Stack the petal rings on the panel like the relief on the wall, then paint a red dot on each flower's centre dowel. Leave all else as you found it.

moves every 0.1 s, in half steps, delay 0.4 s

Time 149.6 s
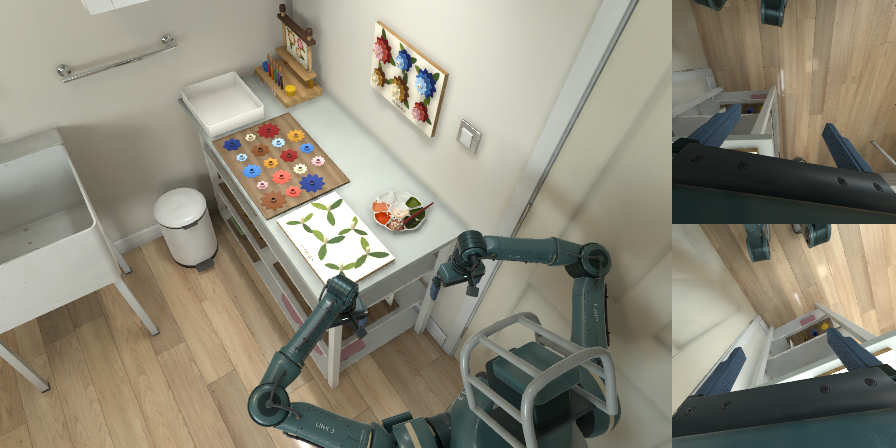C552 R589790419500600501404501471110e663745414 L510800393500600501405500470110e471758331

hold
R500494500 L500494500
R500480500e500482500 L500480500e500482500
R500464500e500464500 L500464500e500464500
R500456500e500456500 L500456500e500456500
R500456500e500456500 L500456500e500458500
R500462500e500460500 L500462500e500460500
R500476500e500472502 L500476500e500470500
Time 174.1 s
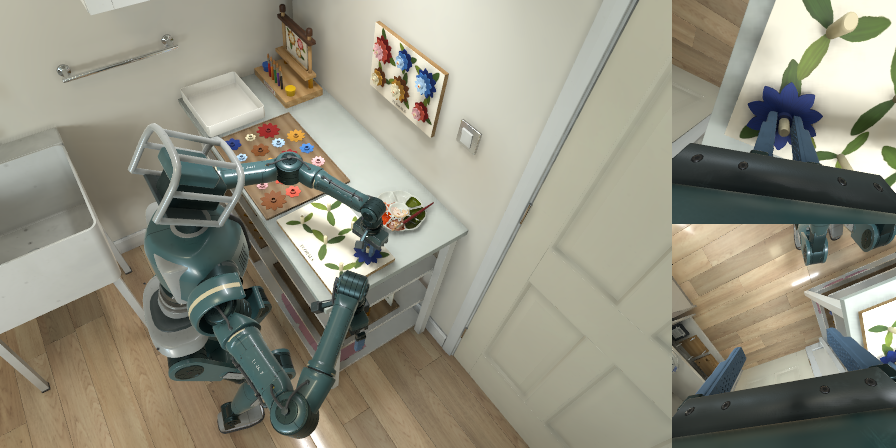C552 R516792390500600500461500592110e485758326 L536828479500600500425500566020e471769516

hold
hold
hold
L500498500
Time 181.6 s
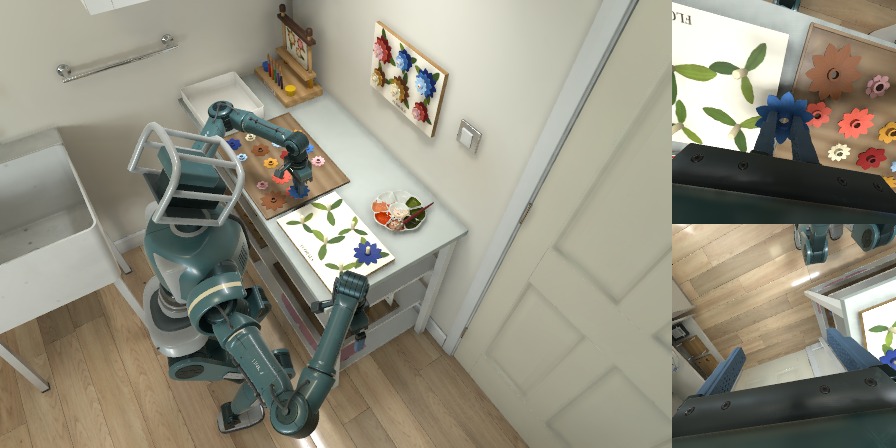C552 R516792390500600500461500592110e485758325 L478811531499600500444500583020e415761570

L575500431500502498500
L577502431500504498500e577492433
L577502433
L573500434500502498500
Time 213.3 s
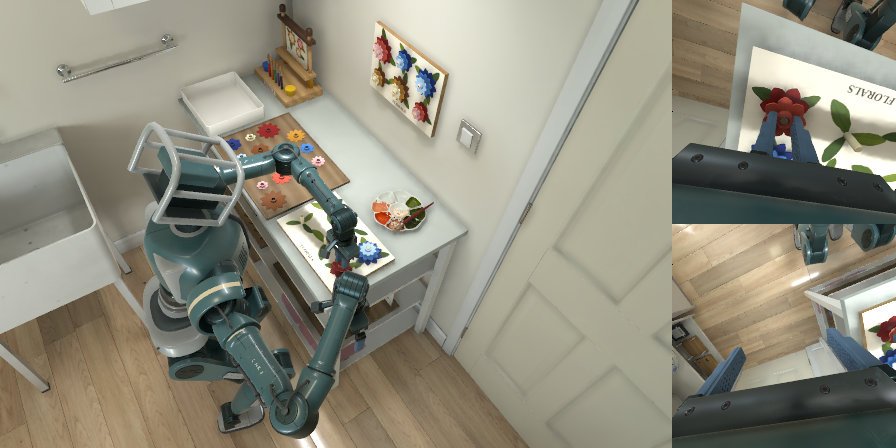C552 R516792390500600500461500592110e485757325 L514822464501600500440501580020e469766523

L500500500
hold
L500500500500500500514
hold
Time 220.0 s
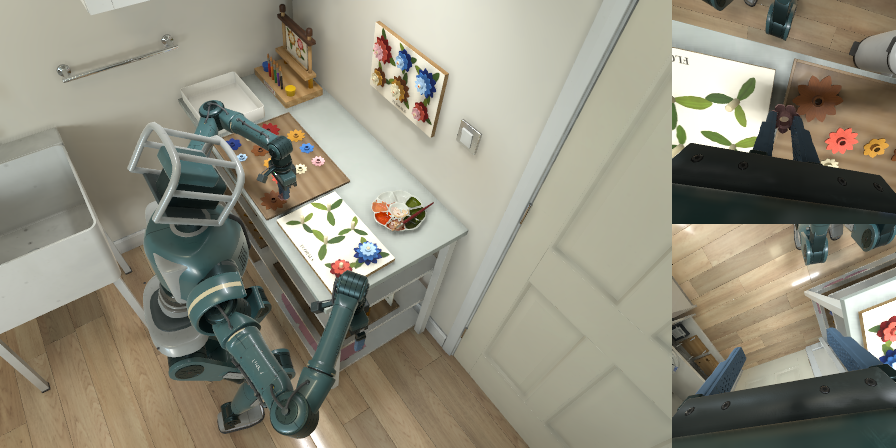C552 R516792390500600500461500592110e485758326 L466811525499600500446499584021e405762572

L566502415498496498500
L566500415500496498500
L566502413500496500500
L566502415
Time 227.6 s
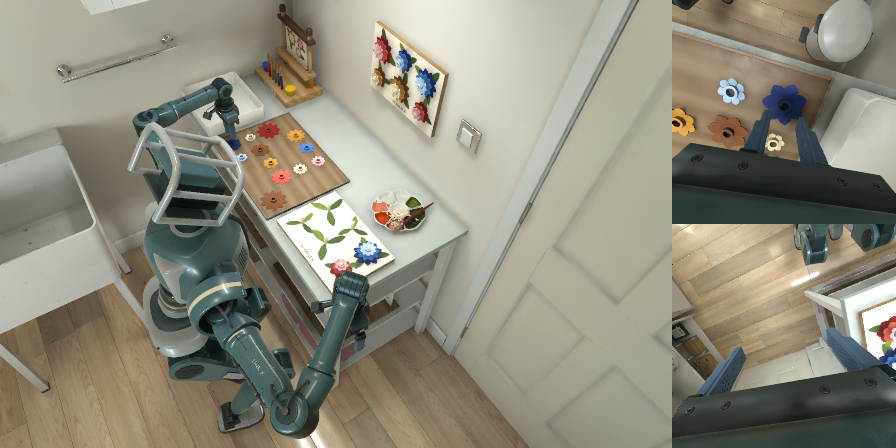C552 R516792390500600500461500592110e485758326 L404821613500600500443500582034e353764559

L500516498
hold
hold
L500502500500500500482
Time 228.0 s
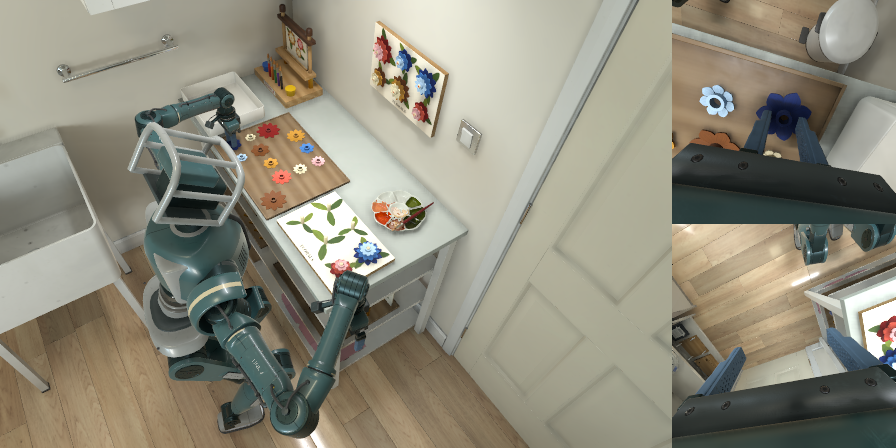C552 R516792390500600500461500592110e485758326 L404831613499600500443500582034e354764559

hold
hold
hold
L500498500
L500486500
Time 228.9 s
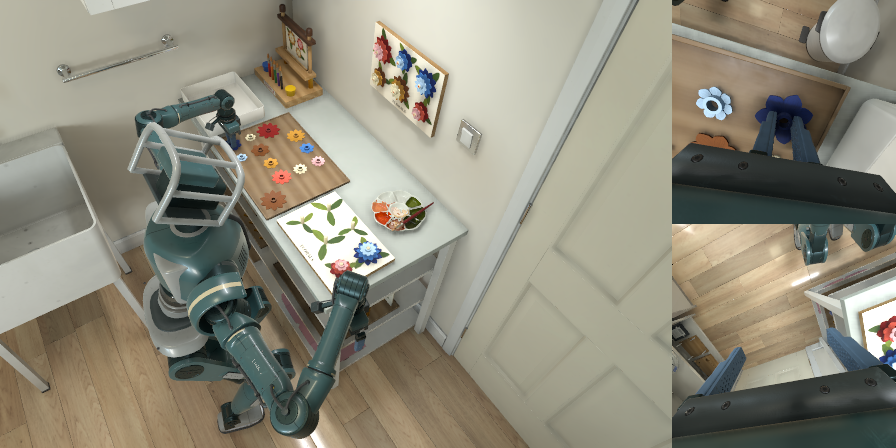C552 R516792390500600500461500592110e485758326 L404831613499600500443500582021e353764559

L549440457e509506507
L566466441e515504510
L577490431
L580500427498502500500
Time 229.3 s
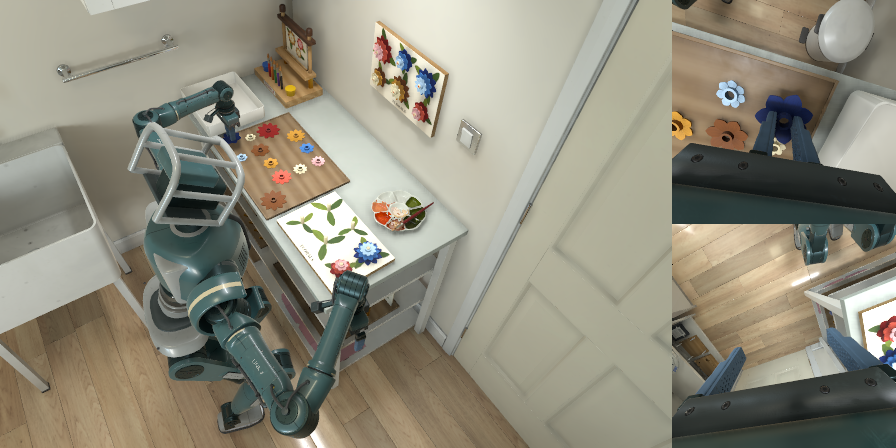C552 R516792390500600500461500592110e485758326 L406816611500600500443500582021e353764559

L580502427
L580502427
L580502427
L580502427
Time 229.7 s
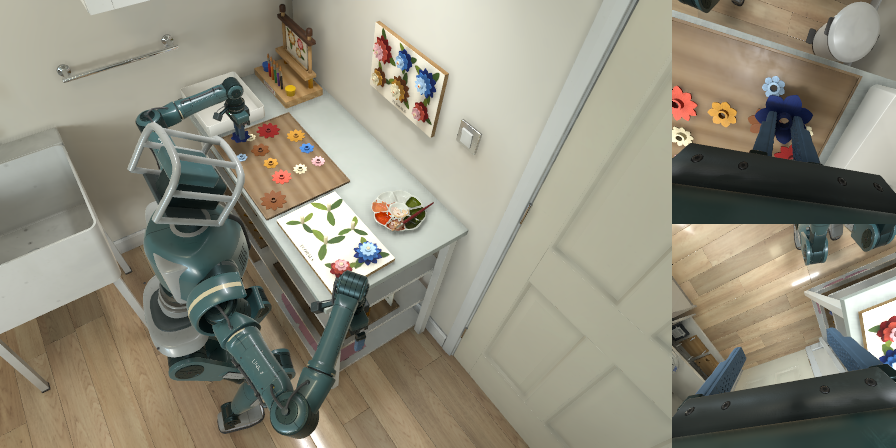C552 R516792390500600500461500592110e485758326 L421810598499600500443499582021e358764562

L580502427
L580500427500502500500
L580500427
Re500502500 L580502427e580496516
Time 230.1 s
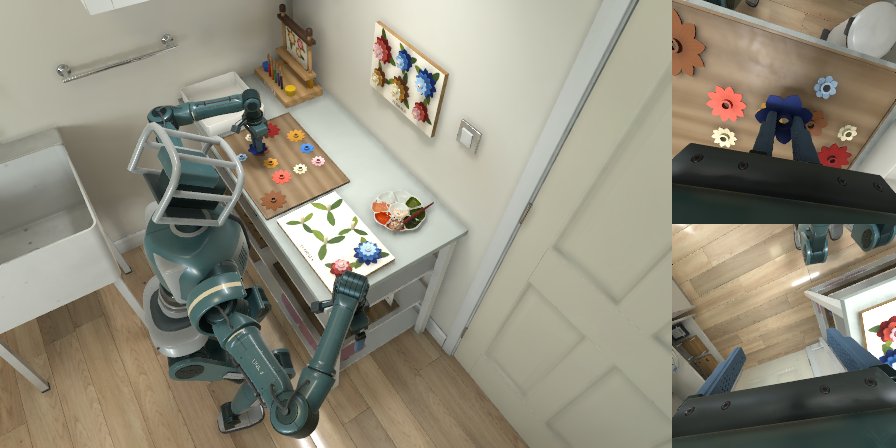C552 R516792390500600500461500592110e485758326 L437811584499600500443499582021e365764566

L580502427e585492511
L580500427
L580502427
L580502429
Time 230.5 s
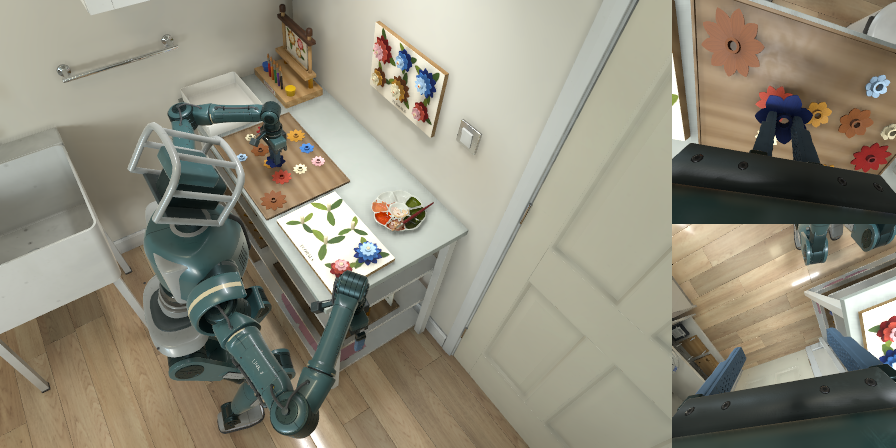C552 R516792390500600500461500592110e485758326 L457811566499600500444499583021e386764572

L580500427
L580500427500502498500e599496477
L580502429e593496472
L580502429e593496464
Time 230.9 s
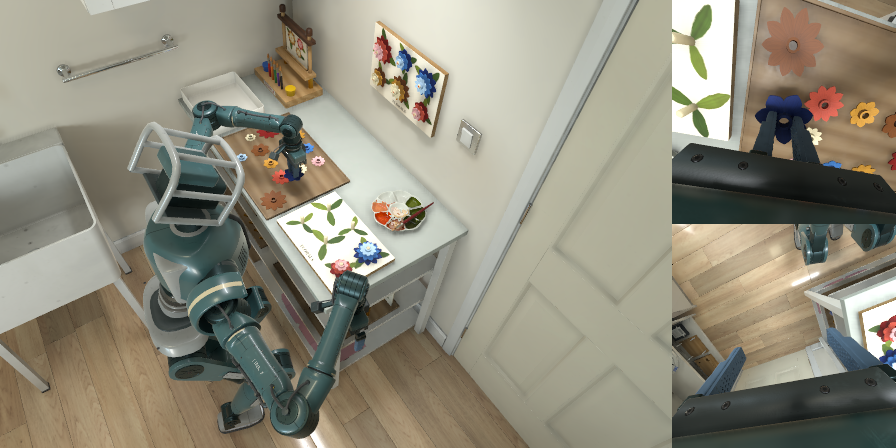C552 R516792390500600500461500592110e485758326 L473811552499600500444499583021e402763572

L580502429e590494457
L577500431
L571498436
L552500453
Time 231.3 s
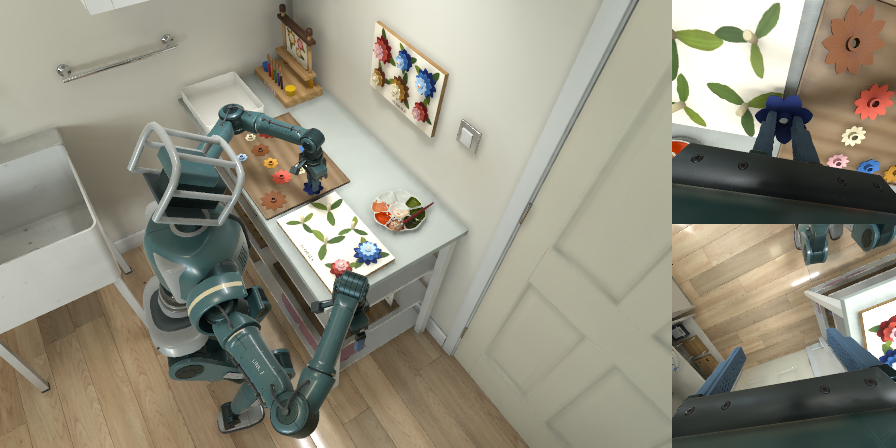C552 R516792390500600500461500592110e485758326 L491811536499600501445499583021e424763567

L533502473
L514500488498502500500
hold
L500500500
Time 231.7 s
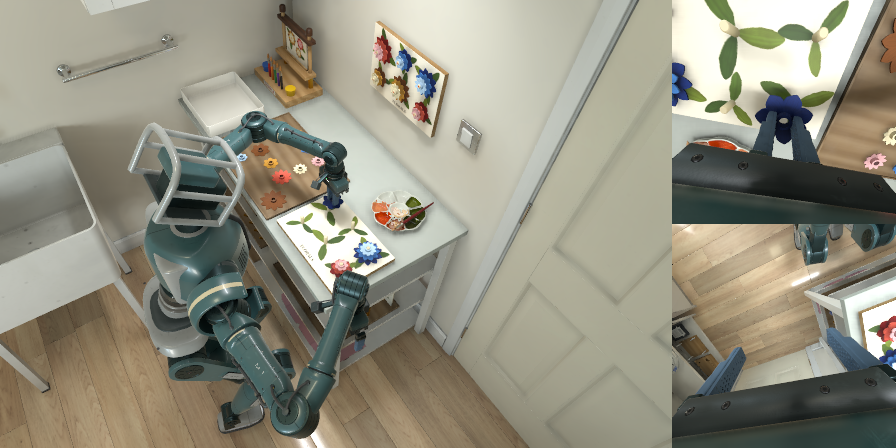C552 R516792390500600500461500592110e485758326 L509811519499600501445499583021e446762554

hold
L502500498
L509502493
L519502483
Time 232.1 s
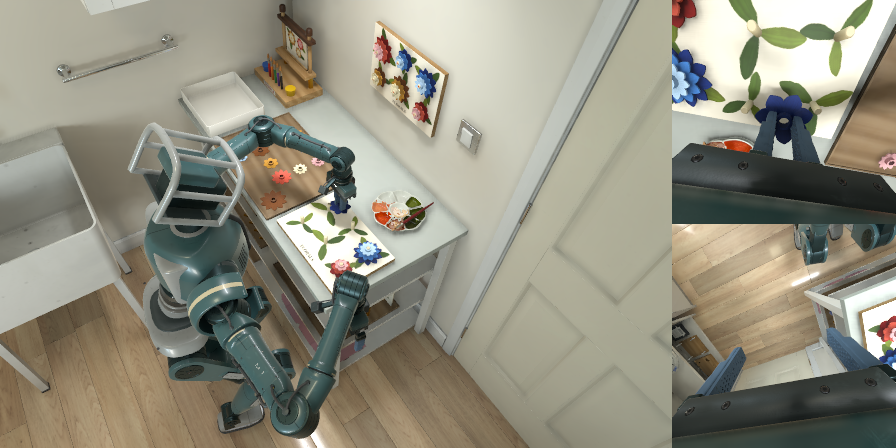C552 R516792390500600500461500592110e485758326 L512811517499600500445500584021e448762553

L533504467500500498500
L547508457
L543516460
L531522470
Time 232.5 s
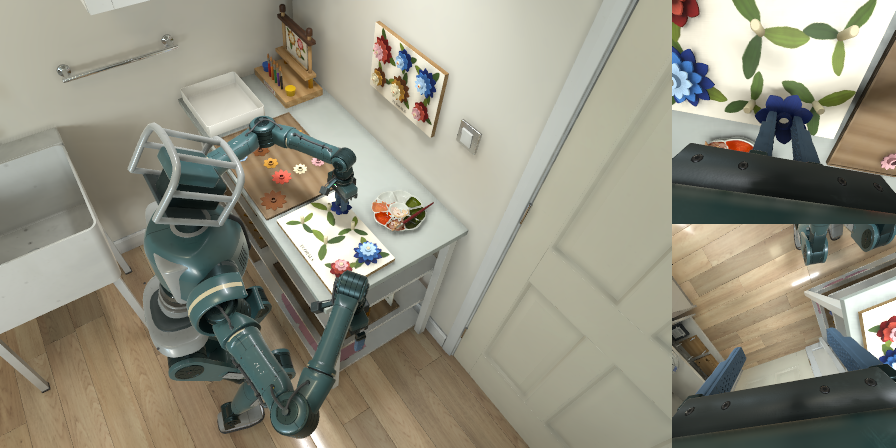C552 R516792390500600500461500592110e485758326 L514812515499600500445500584021e450763551

L514526486
L505528495
L502526498
L500524500
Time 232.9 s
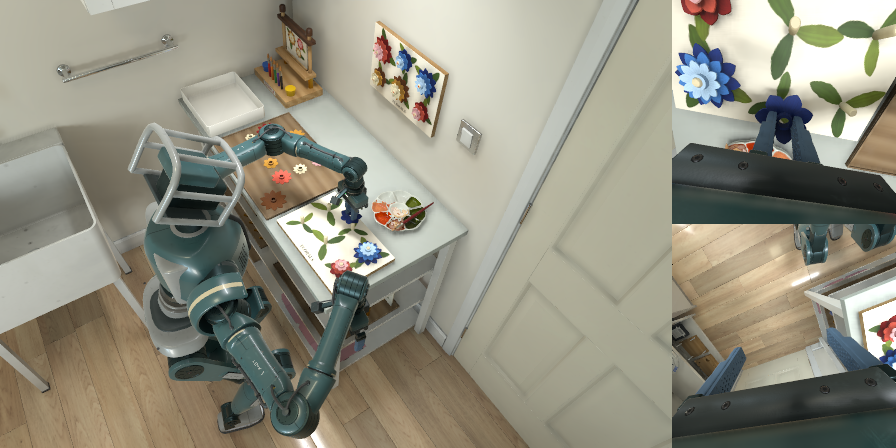C552 R516792390500600500461500592110e485758326 L523815507500600500445500584021e458764542

L498530500e498508502
L500536500
L500532500
L500522500
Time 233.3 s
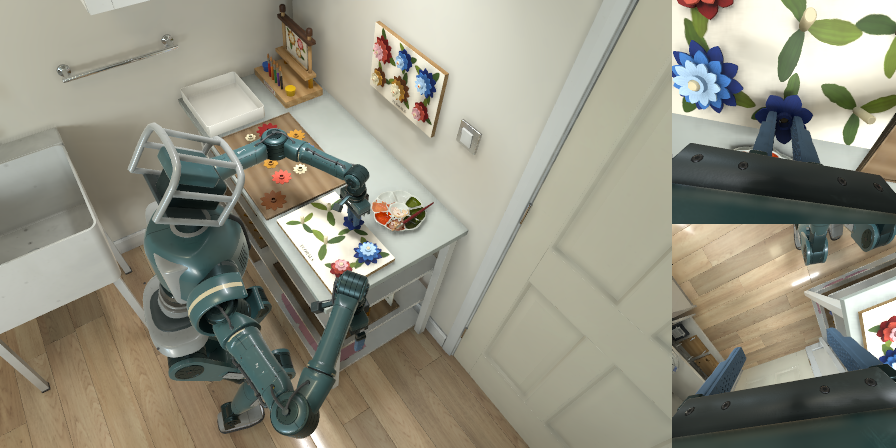C552 R516792390500600500461500592110e485758326 L524821506500600500445500584021e458767542

L500510500
hold
hold
hold
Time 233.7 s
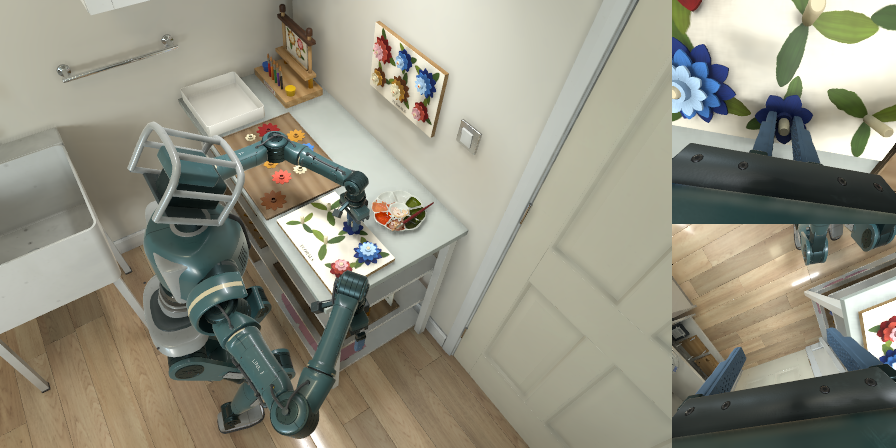C552 R516792390500600500461500592110e485758326 L524827506500600500445500584021e458769541

L500500500500500500513
hold
hold
hold
L500494500
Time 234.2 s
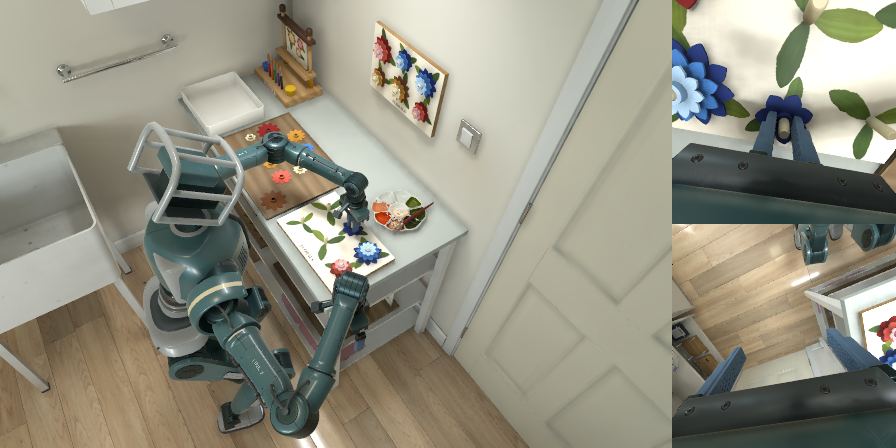C552 R516792390500600500461500592110e485758326 L524828506500600500445500584022e458770541

L500480500
L500458502
L499434504
L494430515
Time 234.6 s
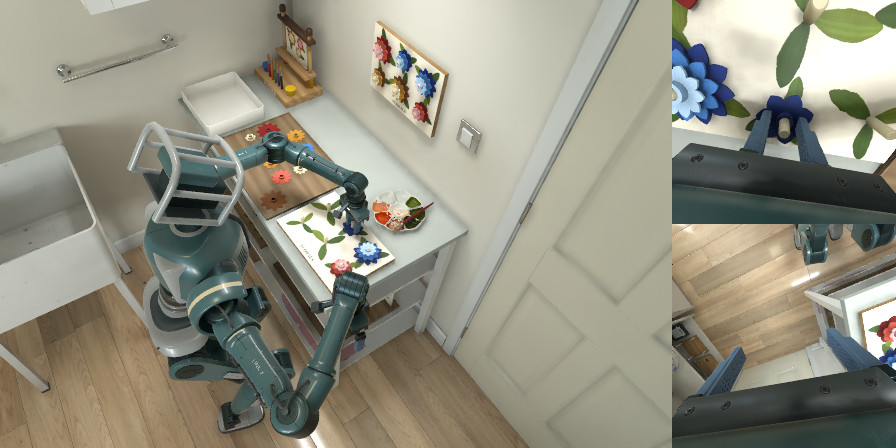C552 R516792390500600500461500592110e485758326 L524827506500600500445500584034e458770541

L487446534
L477472559e470480536
L467492580
L462504591500498500500
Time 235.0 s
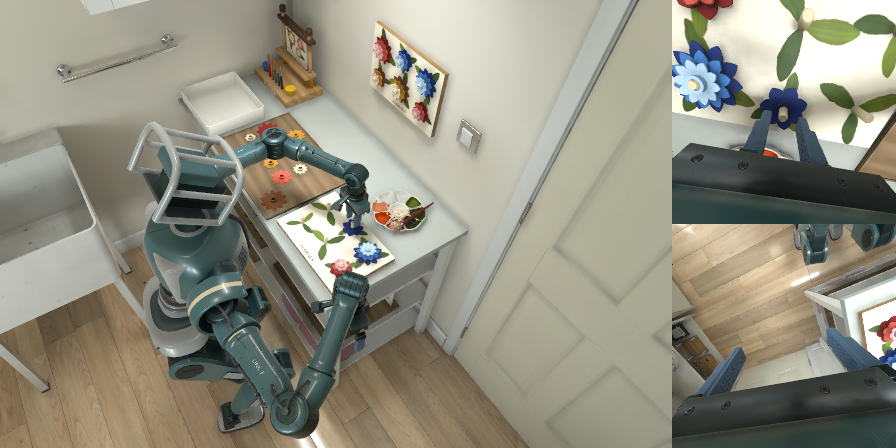C552 R516792390500600500461500592110e485758326 L523817507500600500445500584034e458766542

L459508595
L459506595
L461506595
Re500502500 L461506595e444498534
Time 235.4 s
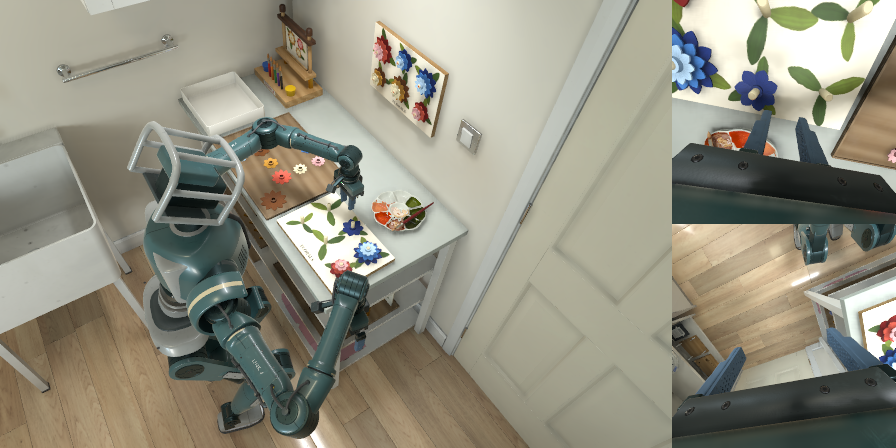C552 R516792390500600500461500592110e485758325 L516812524501600500445500583034e448762553

L461508597e447496530
L461506595502498500500e447500526
L461506593e454502521
L461506595e455504519
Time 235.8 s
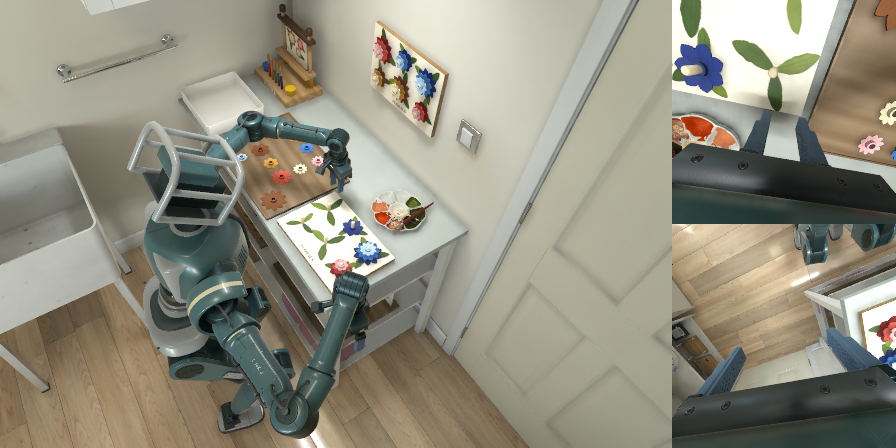C552 R516792390500600500461500592110e485758325 L507813545500600500445500583034e435763562

L461508597e459504516
L459508597e463502515
L459506595500498500500e468502509
L461506595e474500508
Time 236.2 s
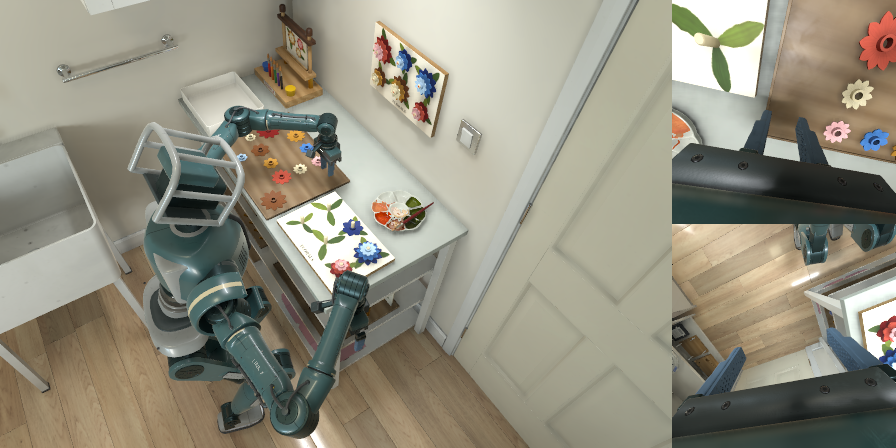C552 R516792390500600500461500592110e485758326 L499814563500600500444500583034e426764566

L463506596
L464506592
L464506588
L471504572
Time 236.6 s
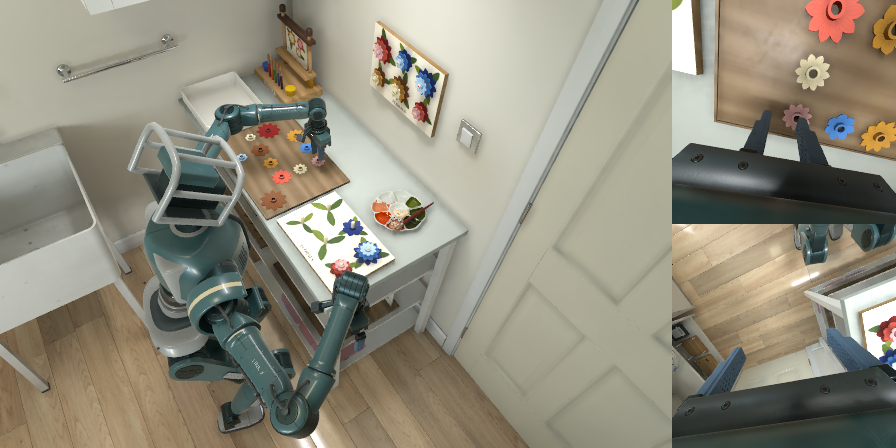C552 R516792390500600500461500592110e485758326 L489816587500600500443500582034e416764570

L481504548
L490502527
L497500510
hold
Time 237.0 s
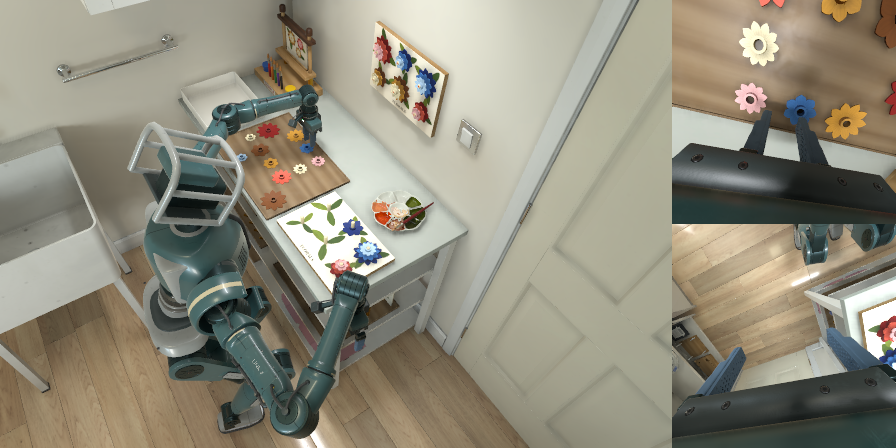C552 R516792390500600500461500592110e485758326 L481817606501600500443501582034e416765570

hold
L500500500
L500508500
L498520500
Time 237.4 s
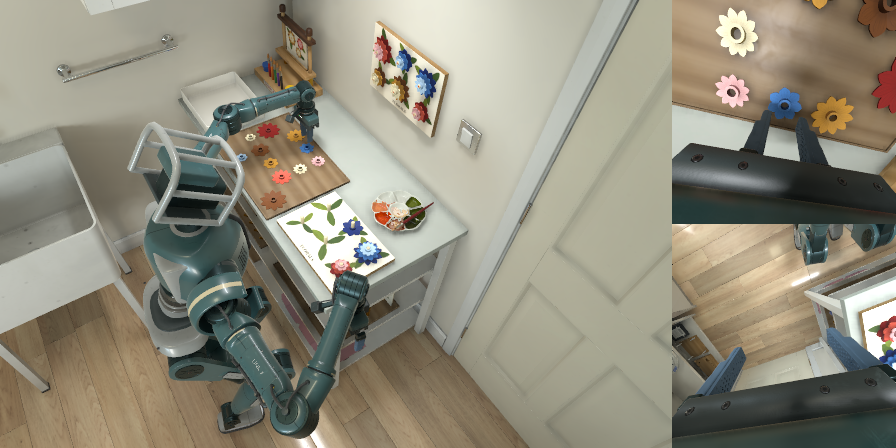C552 R516792390500600500461500592110e485758325 L480817609500600500443500582034e416765570

L498536500500498502500
L498550502
L500552500
L500540500
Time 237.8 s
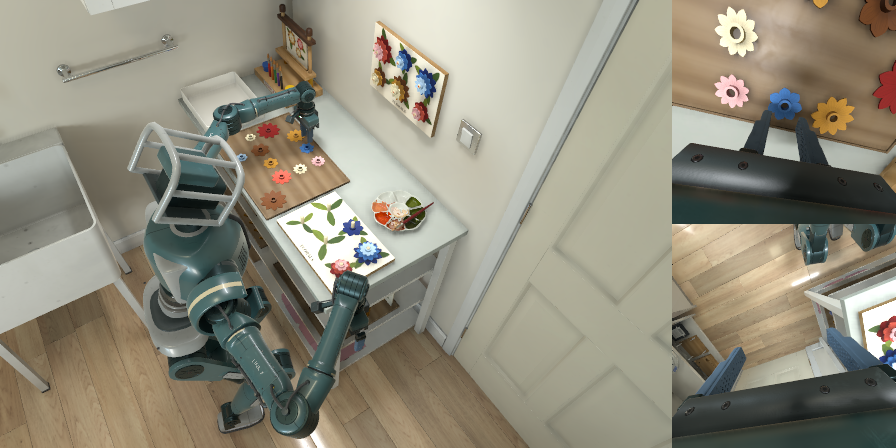C552 R516792390500600500461500592110e485758326 L480819609500600500443500582034e416766570

L500522500
L500508500
hold
hold
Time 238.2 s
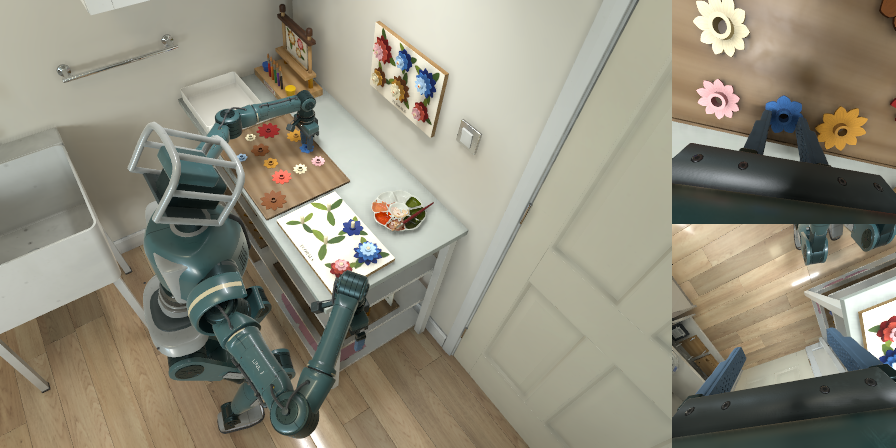C552 R516792390500600500461500592110e485758326 L479830610499600500443500582034e417770569

L500504500500500500482
hold
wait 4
L500502500
hold
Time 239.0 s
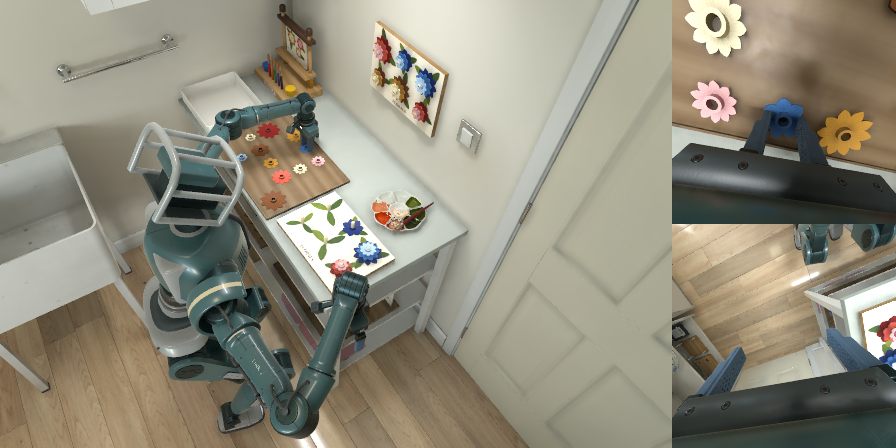C552 R516792390500600500461500592110e485758326 L479830610500600500443500582034e417770569

L500494500e498492500
L500480500e502484502
L502456498
L503430494
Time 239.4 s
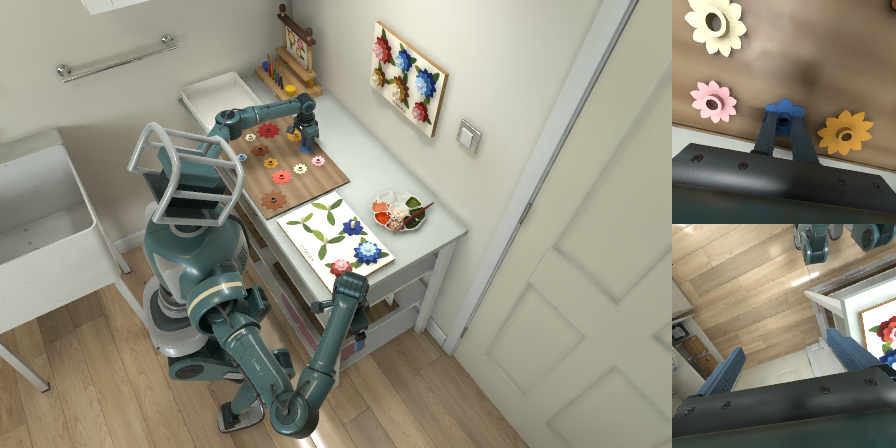C552 R516792390500600500461500592110e485758325 L479831610500600500443500582020e417770569

L507420481
L517430458
L528454436
L535478418
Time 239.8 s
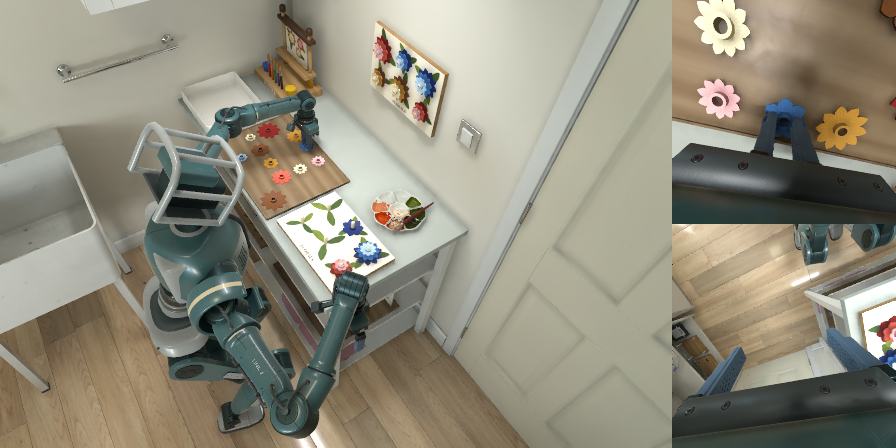C552 R516792390500600500461500592110e485758326 L480824609500600500443500582020e416766570

L539494407500502500500e509494497
L539500405
L541502403
L539502403
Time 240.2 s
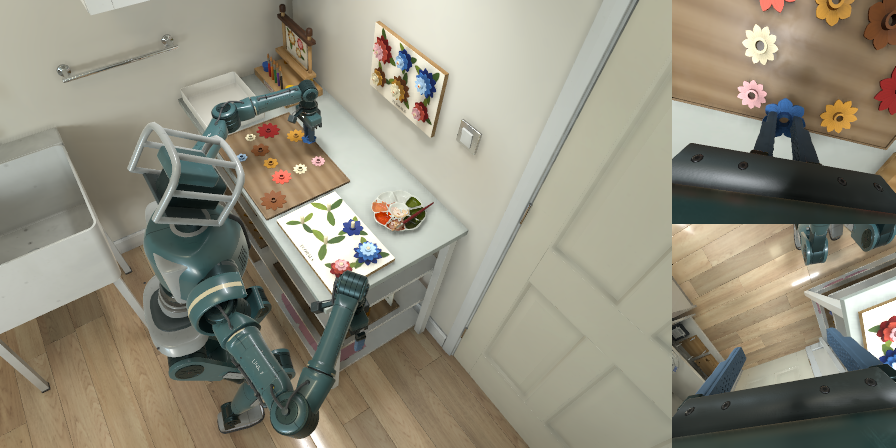C552 R516792390500600500461500592110e485758326 L483811601500600500443500582020e416763570

L539502405
L539502405498502500500e539496486
L541502403
L541500407
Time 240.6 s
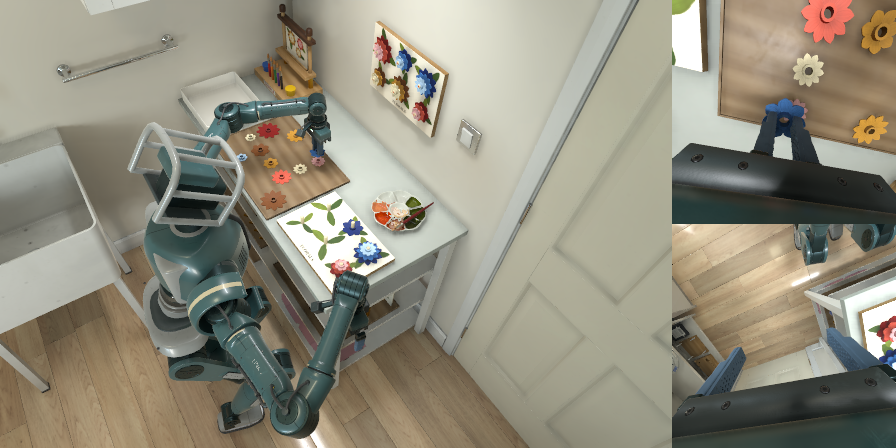C552 R516792390500600500461500592110e485758326 L493811577500600501443499582020e421763568

L539502405
L539502405
L539502403500502500500e556496466
L541502405e559496460
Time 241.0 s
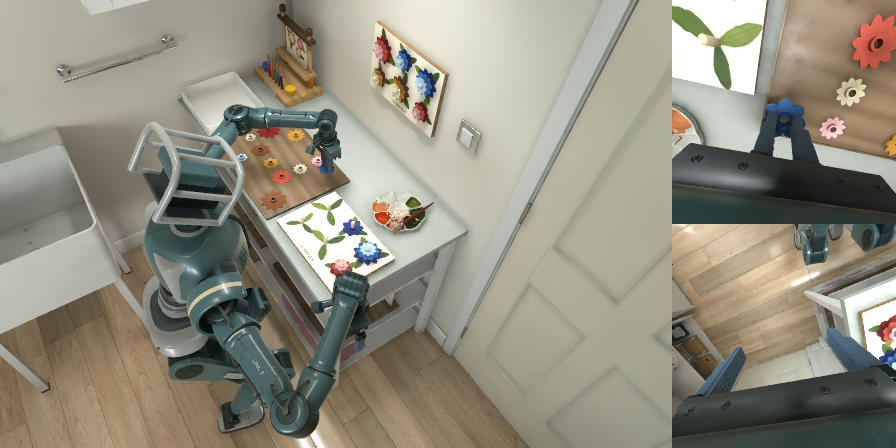C552 R516792390500600500461500592110e485758326 L502811556500600500444500583020e430762565

L538502409e559498456
L535502414e553496456
L529500430
L521500453
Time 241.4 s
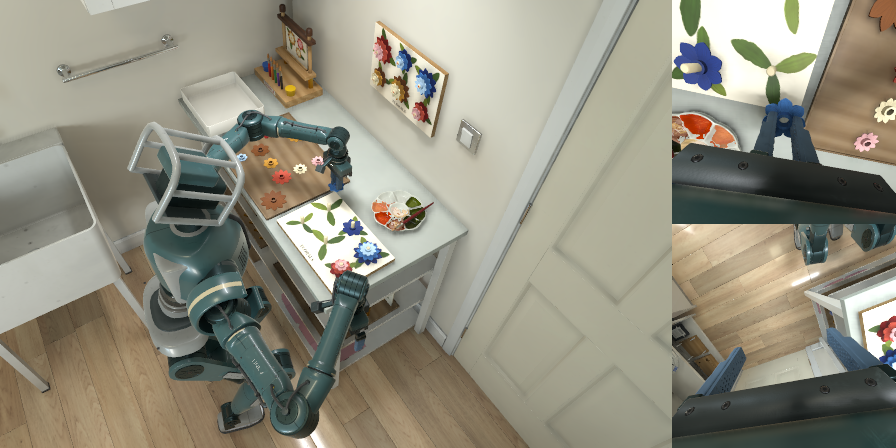C552 R516792390500600500461500592110e485758325 L510811537500600501444499583020e439762559

L512500474
hold
hold
hold
